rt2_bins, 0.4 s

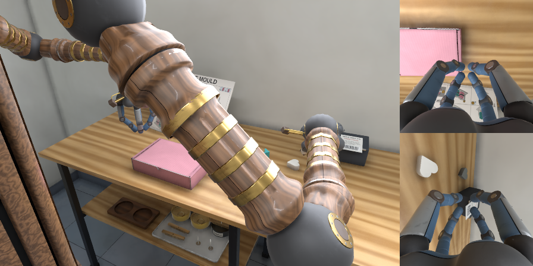R 701 -531 919, 82 2 -57, 42 -70 58, 34, tips 0 -27 179, 26 0 179, 0 27 179, -26 0 179. L 493 107 942, 2 0 -100, -70 71 -1, 18, tips 0 19 179, 18 0 179, 0 -19 179, -19 0 179. Base. Camera -243 -589 1425, 76 44 -47, 48 -87 -4

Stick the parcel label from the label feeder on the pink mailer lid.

0 137 66 117 129 122 127 211 128 128 128 128 128 128 128 128 128 128 128 128 128 128 128 128 128 128 232 128 128 128 128 128 128 128 128 128 128 128 128 128 128 128
